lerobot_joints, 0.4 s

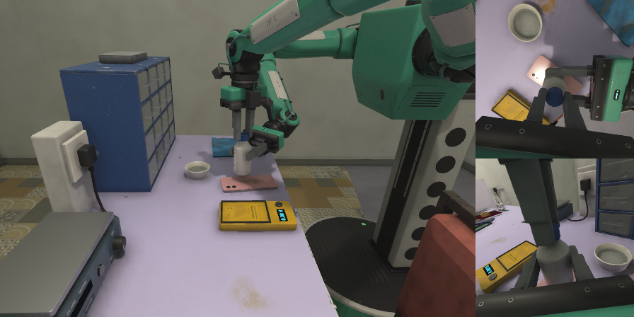R joints 89 0 -125 100 -19 -56 -56, 571 218 89, 68 71 -18, 72 -69 -1, 45. L joints -64 140 55 106 105 -69 2, 569 214 142, 0 0 -100, -83 -56 0, 27. Torso joints 545. Camera 618 888 375, -5 -91 -41, -100 4 3
{"right_j1.pos": 88.9, "right_j2.pos": 0.1, "right_j3.pos": -124.6, "right_j4.pos": 99.5, "right_j5.pos": -19.0, "right_j6.pos": -56.4, "right_j7.pos": -55.5, "right_grip.pos": 41, "left_j1.pos": -64.2, "left_j2.pos": 140.3, "left_j3.pos": 55.3, "left_j4.pos": 105.9, "left_j5.pos": 105.0, "left_j6.pos": -68.8, "left_j7.pos": 1.7, "left_grip.pos": 24, "t1.pos": 545.1}

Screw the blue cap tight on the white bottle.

{"right_j1.pos": 89.6, "right_j2.pos": 3.3, "right_j3.pos": -125.1, "right_j4.pos": 98.1, "right_j5.pos": -30.6, "right_j6.pos": -44.5, "right_j7.pos": -49.7, "right_grip.pos": 32, "left_j1.pos": -64.5, "left_j2.pos": 140.0, "left_j3.pos": 55.7, "left_j4.pos": 106.3, "left_j5.pos": 104.4, "left_j6.pos": -68.8, "left_j7.pos": -45.2, "left_grip.pos": 15, "t1.pos": 544.1}
